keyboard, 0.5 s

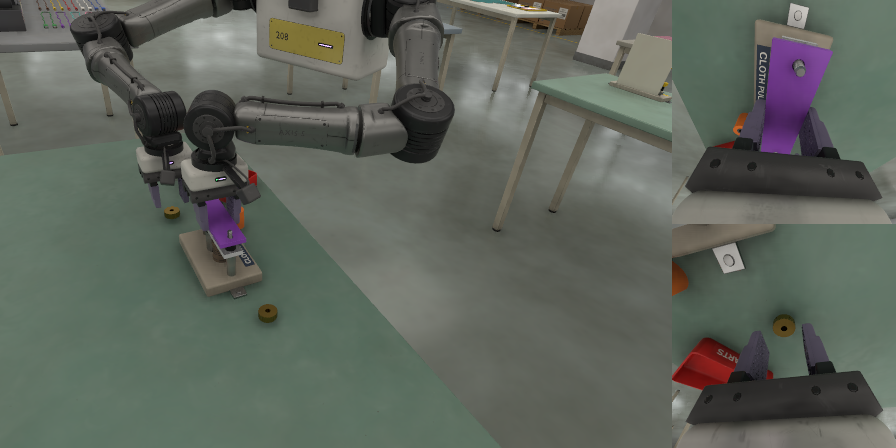R -291 489 789, 0 100 0, -86 0 -51, 43. L -163 436 650, 0 100 0, -86 0 -52, 43. Base. Camera 539, 5 55 83, 100 -9 0

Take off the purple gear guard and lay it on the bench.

R> d2 r11 s3 L> d3 r33 s1 x10
